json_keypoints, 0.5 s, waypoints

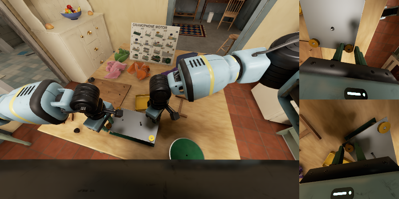R 407 -35 92, 0 -1 -100, -81 58 -1, 33. L 366 194 91, 1 0 -100, -94 34 -1, 33. Base. Head 0 52. Camera 175 0 536, 62 0 -79, 0 -100 0
{"right": {"points": [406.9, -33.7, 211.6, 428.6, -50.4, 91.8, 385.5, -19.4, 91.4]}, "left": {"points": [365.1, 193.5, 211.2, 341.3, 203.0, 90.9, 391.5, 185.1, 91.4]}, "base": [0.0, 0.0, 0.000], "head": [0.002, 0.907]}

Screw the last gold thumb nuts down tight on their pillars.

{"right": {"points": [407.1, -33.9, 212.0, 415.7, -40.8, 92.1, 399.2, -29.4, 92.0]}, "left": {"points": [365.6, 194.0, 211.4, 357.2, 197.7, 91.4, 376.3, 191.1, 91.5]}}
